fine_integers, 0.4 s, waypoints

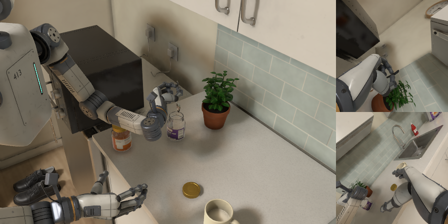R 399 -130 191, 24 95 -21, 97 -25 -1, 96, tips 15 -12 123, 21 106 124, 4 107 125, -12 107 122, -28 105 102. L 479 287 239, 67 74 7, 74 -67 0, 0, tips 18 -36 107, 19 -54 108, 6 -45 64, -10 -42 57, -22 -42 52. Camera 622 -682 857, -15 79 -60, 98 19 0
39919,-13013,19107,-15658,-12073,-12636,9600,1516,-1222,12262,2111,10622,12403,399,10662,12514,-1243,10673,12187,-2791,10488,10186,47892,28720,23946,-16529,-7382,-17783,0,1798,-3556,10657,1947,-5382,10791,645,-4451,6438,-1022,-4215,5704,-2178,-4158,5191

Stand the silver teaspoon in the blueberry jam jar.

39917,-12997,19084,-15657,-12072,-12633,9600,1493,-1302,12317,2110,10708,12337,404,10680,12512,-1247,10669,12191,-2780,10512,10211,47081,29776,23462,-16221,-8430,-17416,0,1768,-3881,10506,1995,-4990,10536,643,-4453,6431,-1031,-4235,5676,-2119,-4074,5248
